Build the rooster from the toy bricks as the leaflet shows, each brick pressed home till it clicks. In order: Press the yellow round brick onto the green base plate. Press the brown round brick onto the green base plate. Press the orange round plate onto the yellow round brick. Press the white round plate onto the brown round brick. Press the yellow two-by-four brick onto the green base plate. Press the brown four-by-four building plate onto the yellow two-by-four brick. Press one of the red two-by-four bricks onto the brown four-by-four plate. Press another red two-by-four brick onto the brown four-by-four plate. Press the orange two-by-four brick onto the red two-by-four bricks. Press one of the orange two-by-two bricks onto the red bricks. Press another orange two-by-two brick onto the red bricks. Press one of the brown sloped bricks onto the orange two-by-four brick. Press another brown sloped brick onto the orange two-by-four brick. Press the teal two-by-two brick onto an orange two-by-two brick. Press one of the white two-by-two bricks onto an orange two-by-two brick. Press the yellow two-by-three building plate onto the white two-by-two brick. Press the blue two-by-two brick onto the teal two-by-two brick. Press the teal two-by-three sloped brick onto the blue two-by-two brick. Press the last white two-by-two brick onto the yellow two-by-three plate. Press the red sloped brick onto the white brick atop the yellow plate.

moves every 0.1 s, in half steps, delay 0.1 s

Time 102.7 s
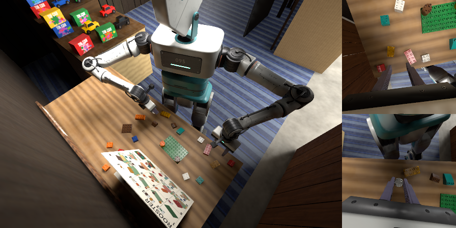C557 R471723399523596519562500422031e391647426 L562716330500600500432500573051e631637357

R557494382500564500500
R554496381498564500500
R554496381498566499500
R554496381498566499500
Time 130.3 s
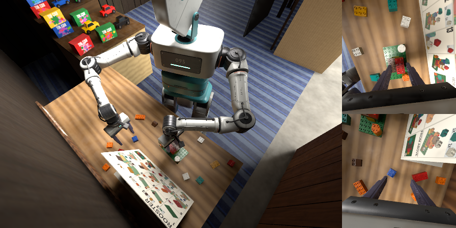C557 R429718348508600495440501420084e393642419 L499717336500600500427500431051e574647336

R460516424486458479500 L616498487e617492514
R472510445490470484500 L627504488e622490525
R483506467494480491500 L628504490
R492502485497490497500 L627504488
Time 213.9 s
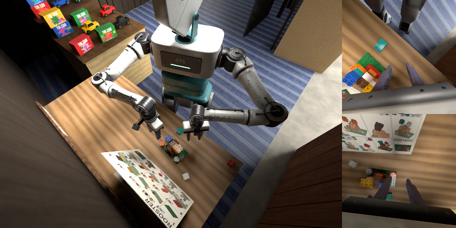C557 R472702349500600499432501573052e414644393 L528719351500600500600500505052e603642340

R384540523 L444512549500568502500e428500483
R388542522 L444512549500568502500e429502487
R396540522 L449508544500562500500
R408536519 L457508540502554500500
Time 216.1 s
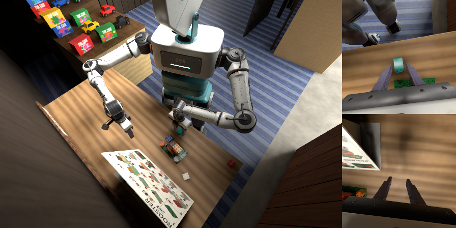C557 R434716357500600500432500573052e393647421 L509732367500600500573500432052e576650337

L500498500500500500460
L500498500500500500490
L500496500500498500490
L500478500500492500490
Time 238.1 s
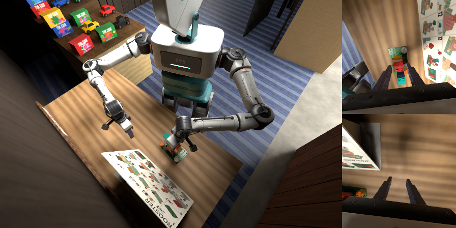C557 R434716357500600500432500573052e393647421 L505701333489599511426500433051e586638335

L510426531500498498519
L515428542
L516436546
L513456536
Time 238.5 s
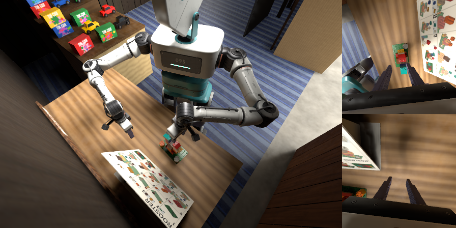C557 R434716357500600500432500573052e393647421 L506686339490599510427500432051e587631335

L510474522e509480502
L504488509
hold
hold
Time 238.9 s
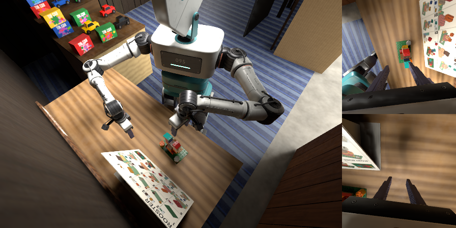C557 R434716357500600500432500573052e393647421 L509679344490599510427500432070e589627336

hold
hold
hold
hold
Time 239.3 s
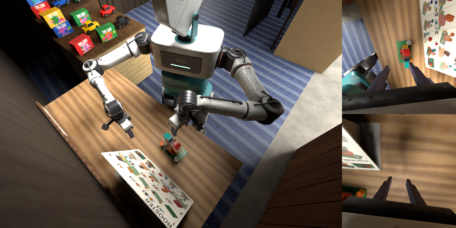C557 R434716357500600500432500573052e393647421 L509679344490599511427500432070e589627336

hold
hold
hold
hold
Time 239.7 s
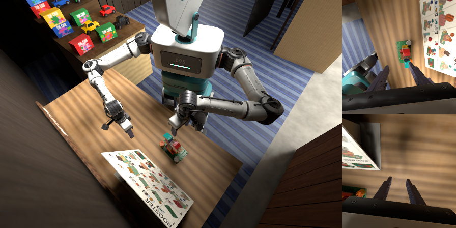C557 R434716357500600500432500573052e393647421 L509679344490599511427500432070e589627336

done
